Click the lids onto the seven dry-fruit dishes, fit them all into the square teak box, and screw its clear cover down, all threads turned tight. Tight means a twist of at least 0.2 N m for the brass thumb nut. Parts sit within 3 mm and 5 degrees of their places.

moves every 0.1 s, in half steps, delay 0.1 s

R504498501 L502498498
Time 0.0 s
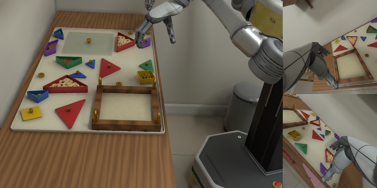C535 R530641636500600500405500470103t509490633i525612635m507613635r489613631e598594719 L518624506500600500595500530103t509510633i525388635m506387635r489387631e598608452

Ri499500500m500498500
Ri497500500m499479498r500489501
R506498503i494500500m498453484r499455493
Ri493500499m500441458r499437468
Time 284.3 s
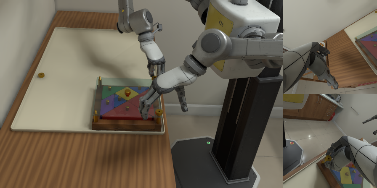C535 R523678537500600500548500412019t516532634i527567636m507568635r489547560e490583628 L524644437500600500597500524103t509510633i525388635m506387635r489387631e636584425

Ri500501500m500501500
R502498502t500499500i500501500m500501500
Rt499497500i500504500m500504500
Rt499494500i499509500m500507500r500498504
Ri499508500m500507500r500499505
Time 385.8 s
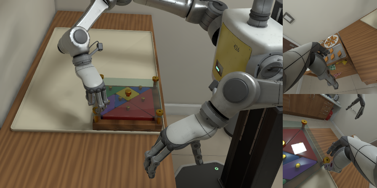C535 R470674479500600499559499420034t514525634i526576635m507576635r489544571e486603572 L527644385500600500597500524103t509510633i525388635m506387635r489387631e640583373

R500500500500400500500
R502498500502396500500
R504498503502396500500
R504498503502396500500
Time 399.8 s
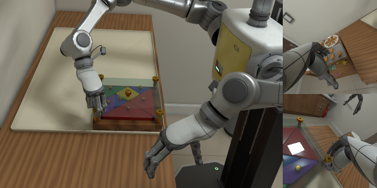C535 R470678479501600500547499412035t514525634i526576636m507576635r489544569e486603576 L527644385500600500597500524103t509510633i525388635m506387635r489387631e640583373

R502484502500466500500t500501500
R500496500500440500500r500500501
R500500500500416500500
R500500500500400500500
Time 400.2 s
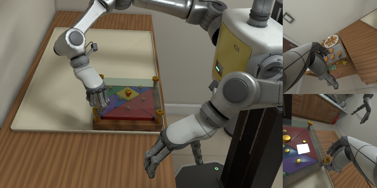C535 R470675479501600500573499431034t514525634i526576636m507576635r489544571e485605570 L527644385500600500597500524103t509510633i525388635m506387635r489387631e640583373

R502498500500396500500
R504498503502396500500
R504498503502396502500
R502496502502394502500e530498391
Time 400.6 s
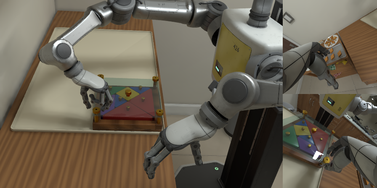C535 R470675479501600499600499502034t514526634i526576636m507576635r489544571e486611548 L527644385500600500597500524103t509510633i525388635m506387635r489387631e640583373

R502498502502394500500
R504496501502396500500
R504498501502396502500e530464442
R502498502501396504500e531440457
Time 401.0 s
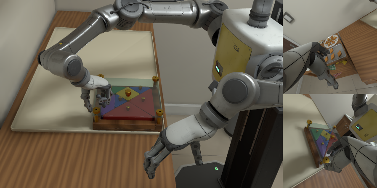C535 R470675478502600500569499572034t514526634i526576636m507576635r489544571e492608531 L527644385500600500597500524103t509510633i525388635m506387635r489387631e639583373

R501496504502396502500
R501496504502396502500
R501498504500396502500e518440503
R502498502500396500500
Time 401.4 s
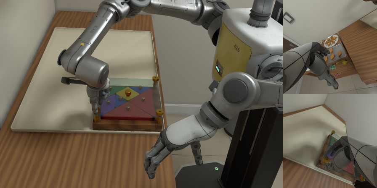C535 R470675478500600500497500600034t514526634i526576636m507576635r489544571e497595526 L527644385500600500597500524103t509510633i525388635m506387635r489387631e639583373

R502496502502396500500
R502496502500396502500e498456546
R502496502498398502500
R501498504500398500500
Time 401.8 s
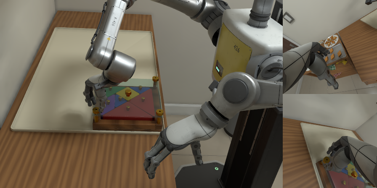C535 R470675478499600501426499568034t514526634i526576636m507576635r489544571e499583533 L527644385500600500597500524103t509510633i525388635m506387635r489387631e639584373

R501498504500398500500
R502498502498398500500
R502498502498398500500e485492591
R501498504498398500500
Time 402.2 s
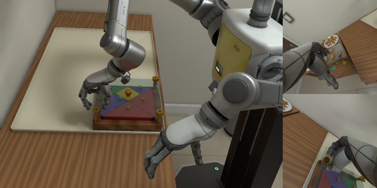C535 R470675478499600501400499496034t514526634i526576636m507576635r489544571e497577550 L527644385500600500597500524103t509510633i525388635m506387635r489387631e639584373

R501498504498396498500
R501500504498404498500
R497500504498420500500
R497504504496444499500t501504500i500497500m500497500
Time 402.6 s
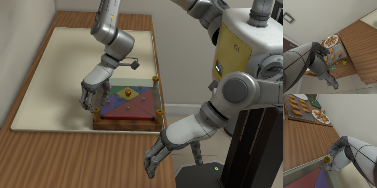C535 R471675479499600501430500429034t514526634i526576636m507576635r489544571e493580570 L527644385500600500597500524103t509510633i525388635m506387635r489387631e639583373

R498516502496474497500t501506500i500495500m500495500e489532520
R498524502i500495500m500495500
Rt501505500i500494500m500495500
Rt500502500i500499500m500499500
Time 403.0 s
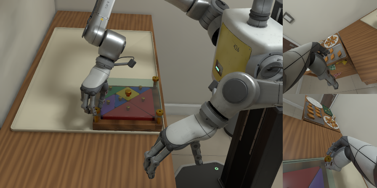C535 R470679478499600500444499417024t515531634i526571636m507571635r489544571e491585575 L527644385500600500597500524103t509510633i525388635m506387635r489387631e639583373

R501500504t501513496i499495498m499495498r500500498
Rt502522492i498491497m499491496r500500497
Rt502522492r500500497
R500498502500510500500t502524491i499489497m500489496r500500497
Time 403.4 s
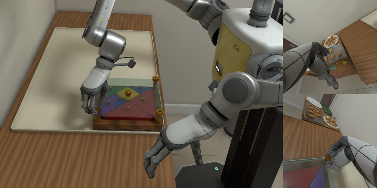C535 R470679479500600499444499417018t516534634i525568635m506569634r489544569e491586575 L527644385500600500597500524103t509510633i525388635m506387635r489387631e639583373

R500498502500534500500t502525490i499489496m500489495r500500497
R502498500500562500500t502526490i498487496m500488495r500500497
R500498500502586502500t502524491r500500497
R500498500502600502500t502523492i498489496m500489496r500501497
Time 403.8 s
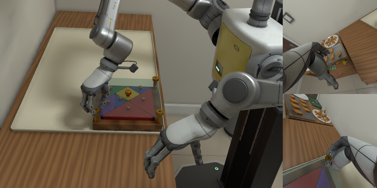C535 R470679479500600499420500440017t516535633i526567635m507568634r489544566e493582570 L527644385500600500597500524103t509510633i525388635m506387635r489387631e639583373

R500498500500606502500t501522493i498490497m500491497r500501497e513492397
R500498502500608502500t501520493i498491497m500492497r500501497
R500498502502608500500t501518494i498493498m499493497
R500498502502608500500t501517495m499494498r500501498
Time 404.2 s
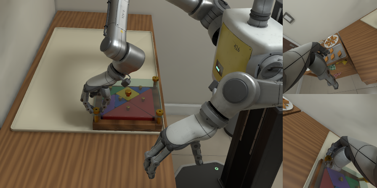C535 R470679478500600499401500514017t516534634i526567635m507568634r489545562e495579550 L527644385500600500597500524103t509510633i525388635m506387635r489387631e639583373

R500498502502608500500t500516495i499494498
R501498504502608500500t500515495m500495498r499502499
R501498504502608500500t500515495
R501500504502608500500t500515495e502558448
